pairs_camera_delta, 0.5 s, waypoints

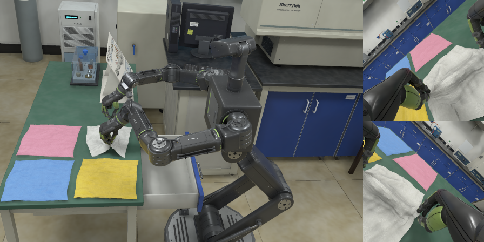R -363 -24 1899, -9 84 54, -97 5 -23, 2, tips 14 35 124, 25 51 126, 6 51 125, -10 40 64, -21 39 58. L -336 93 1722, -10 83 55, 99 6 8, 0, tips 16 -37 124, 24 -47 125, 6 -44 124, -10 -43 56, -22 -42 51. Base. Camera 1918, 9 -83 -55

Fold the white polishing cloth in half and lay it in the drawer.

R: position x=+0 y=-7 z=-5 rotation rx=+0.2 ry=-0.3 rz=-0.3 grip=-2 thumb thumb_x=+1 thumb_y=+8 thumb_z=+0 index index_x=-1 index_y=-2 index_z=-1 middle middle_x=+0 middle_y=-2 middle_z=+0 ring ring_x=+0 ring_y=+0 ring_z=+2 little little_x=+0 little_y=+0 little_z=+0 | L: position x=+1 y=-7 z=-5 rotation rx=-0.5 ry=+0.0 rz=-0.1 thumb thumb_x=+4 thumb_y=-33 thumb_z=-16 index index_x=-6 index_y=+15 index_z=-8 middle middle_x=-2 middle_y=+13 middle_z=-9 ring ring_x=+0 ring_y=+0 ring_z=+0 little little_x=+1 little_y=+1 little_z=+0 | base forward=+1 left=+0 turn_left=+0.0
